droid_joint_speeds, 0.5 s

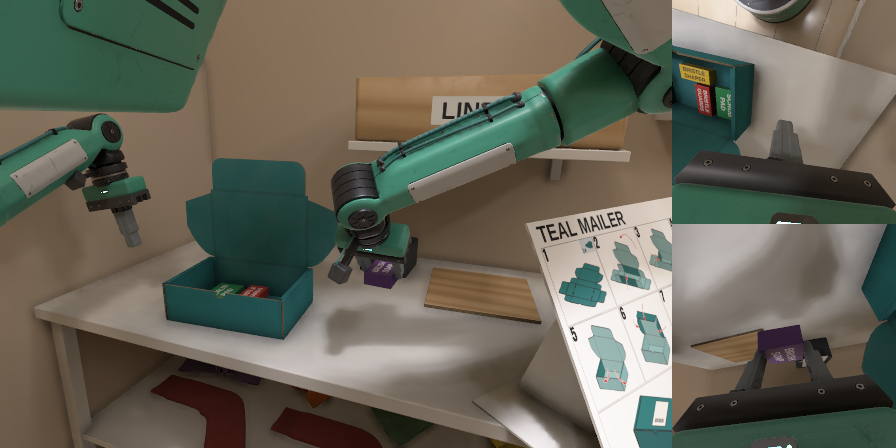R joints 60 54 -108 118 8 -77 116, 507 -307 116, 61 -27 -74, 41 91 1, 50. L joints 24 8 -12 89 25 -106 1, 602 180 133, 3 -21 -98, 27 94 -20, 0. Torso joints 818. Base. Camera -163 -215 377, 97 -1 -26, -1 -100 2

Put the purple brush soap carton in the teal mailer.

[0.02, -0.67, 0.13, -0.27, 0.21, -0.31, -0.04, 0.57, 0.00, 0.00, 0.00, 0.01, 0.00, -0.01, 0.00, 0.98, -0.002, 0.000, 0.000, 0.000]
